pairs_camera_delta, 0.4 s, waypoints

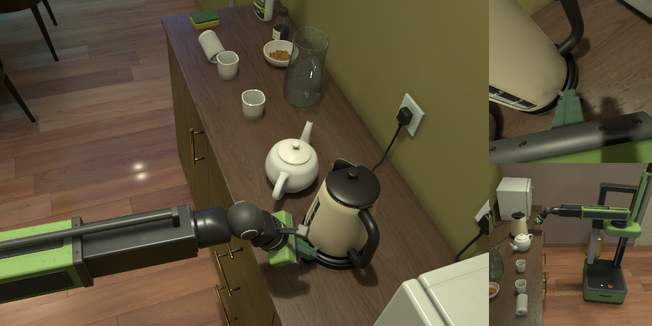R 151 210 1079, 59 39 71, 4 86 -50, 0. Camera 1858, 4 -64 -77

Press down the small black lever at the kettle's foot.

position x=+0 y=+4 z=+4 rotation rx=-0.3 ry=-1.7 rz=+1.4
